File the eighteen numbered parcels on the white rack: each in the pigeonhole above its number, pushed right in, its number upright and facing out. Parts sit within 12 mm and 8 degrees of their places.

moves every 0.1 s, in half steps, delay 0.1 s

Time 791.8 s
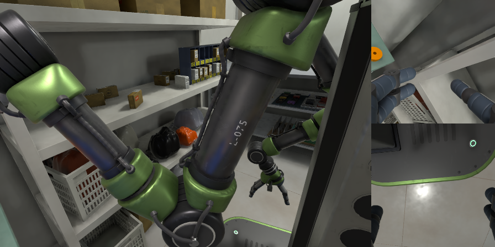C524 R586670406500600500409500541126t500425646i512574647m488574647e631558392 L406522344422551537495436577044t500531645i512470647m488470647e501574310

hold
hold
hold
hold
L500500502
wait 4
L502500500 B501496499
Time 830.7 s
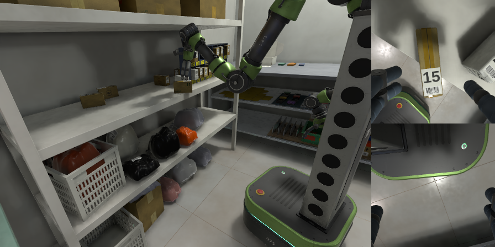C524 R690651489500600500440500580126t500425646i512574647m488574647e722538455 L501551525483598510517493598079t500549645i512452646m488452647e562549459

L547514515449540552500
L546518510448538550500
L543520507448538550500
L539522503448538550500
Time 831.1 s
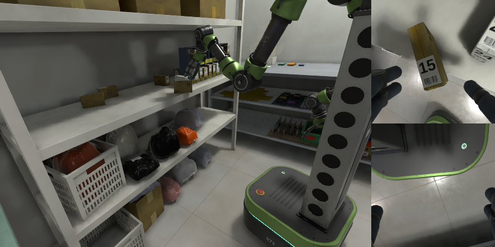C524 R690651489500600500440500580126t500425646i512574647m488574647e722538455 L508554527451586487537534587080t500549645i512452646m488452647e570550463

L538524499448538550500
L536526496448538550500
L533526492448538550500
L528530492447538549500
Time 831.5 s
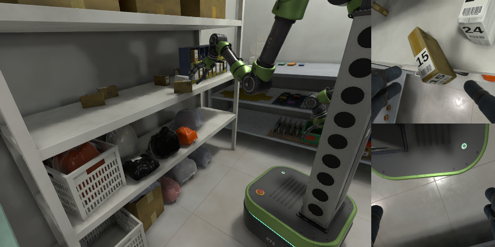C524 R690651489500600500440500580126t500425646i512574647m488574647e722538455 L513557527428566479539564566080t500549645i512452646m488452647e580553461

L522532492447538549500
L516538491447538549500
L512540492448538547500
L506540492453534543500
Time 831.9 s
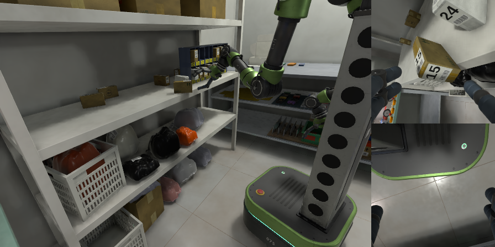C524 R690651489500600500440500580126t500425646i512574647m488574647e722538455 L517563526407531483526592529080t500549645i512452646m488452647e588556453

L500534494460530537500
L496526495468524527500
L495516497479518518500
L496508498488510510500
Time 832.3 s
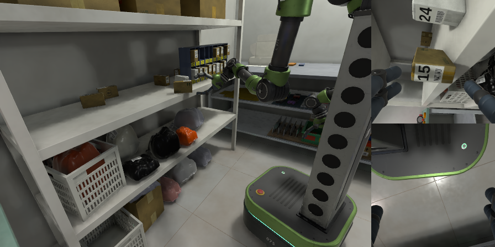C524 R690651489500600500440500580126t500425646i512574647m488574647e722538455 L517568525400509495508600504080t500549645i512452646m488452647e592558445

hold
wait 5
L499500498
hold
hold
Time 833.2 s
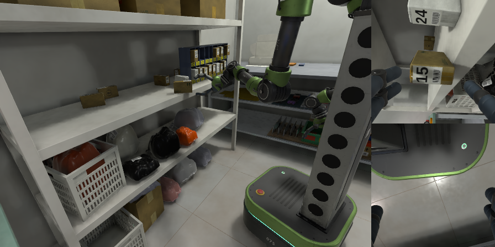C524 R690651489500600500440500580126t500425646i512574647m488574647e722538455 L517568525400505498505600500080t500549645i512452646m488452647e592558444

L487498498
L476498497500502500500
L465498496
L461500497
L462500499
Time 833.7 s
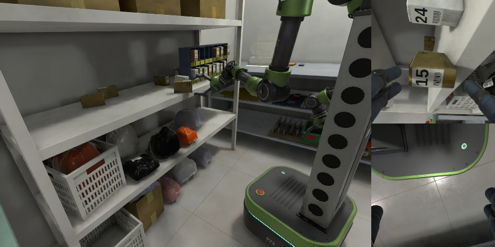C524 R690651489500600500440500580126t500425646i512574647m488574647e722538455 L514568525400505498505600500080t500549645i512452646m488452647e592558444

L467500499
L480498499
L490498498
hold
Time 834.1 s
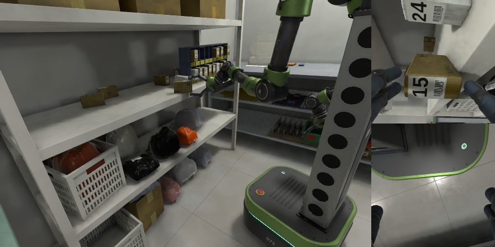C524 R690651489500600500440500580126t500425646i512574647m488574647e722538455 L508568525400505498505600500080t500549645i512452646m488452647e590558445

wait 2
Lt500495500i500505500m500505500
hold
Lt500495500i500505500m500505500
Lt500495500i500505500m500505500
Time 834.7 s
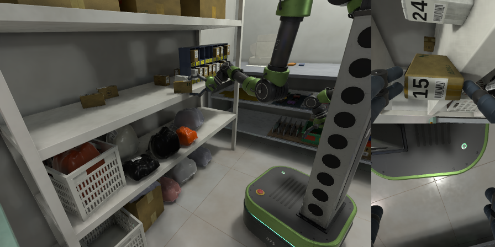C524 R690651489500600500440500580126t500425646i512574647m488574647e722538455 L507568525400505499505600500074t500546645i512455646m488455647e590558445

Lt500495500i500505500m500505500
Lt500495500i500505500m500505500
Lt500501500i500501500m500505500
Lt500497500i500502500m500502500
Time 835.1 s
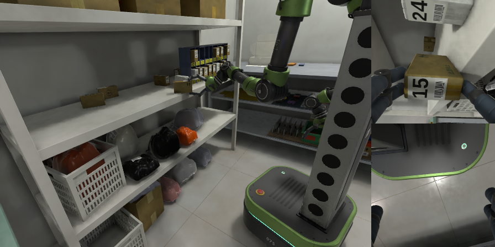C524 R690651489500600500440500580126t500425646i512574647m488574647e722538455 L507568525400505499505600500066t500542645i512459646m488459647e590558445

Lt500493500i500505500m500504500
Lt500488498i500508499m500506499
Lm500507499
Lt500489498i500509499m500509499
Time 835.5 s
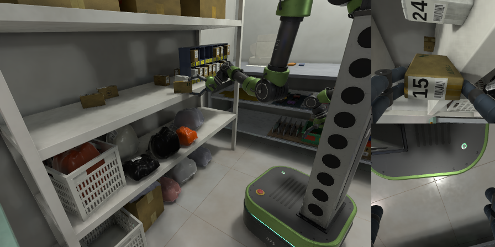C524 R690651489500600500440500580126t500425646i512574647m488574647e722538455 L507568525400505499505600500064t500541646i512460647m488460647e590558445

Lt500490499
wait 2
L502484499
L504468499500502500500
L515448505500506500500
